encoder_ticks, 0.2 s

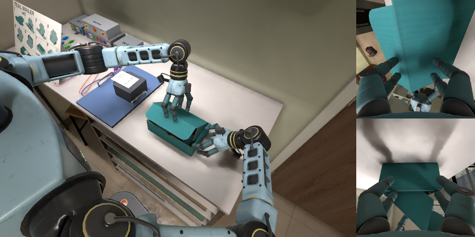R joints 53 45 -65 78 -68 71 7, 493 -136 944, -12 71 -70, -98 -17 0, 81, tips 19 -49 131, 19 48 131, -19 49 131, -19 -48 131. L joints 68 13 -64 75 -95 99 66, 466 -12 1031, -27 -26 -93, 95 9 -30, 65, tips 19 40 131, 19 -41 131, -19 -39 131, -19 40 131. Torso joints 784. Base. Camera 129 -323 1591, 45 41 -80, 70 -71 3
2646,2563,1307,2933,1273,2853,2127,81,19,-49,131,19,48,131,-19,49,131,-19,-48,131,2817,2194,1322,2900,963,3175,2796,65,19,40,131,19,-41,131,-19,-39,131,-19,40,131,784,0,0,2048

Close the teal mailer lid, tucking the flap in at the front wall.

2644,2558,1300,2929,1262,2848,2130,81,19,-49,131,19,49,131,-19,49,131,-19,-49,131,2840,2186,1256,3002,886,3198,2923,65,19,40,131,19,-41,132,-19,-40,131,-19,40,131,784,0,0,2048
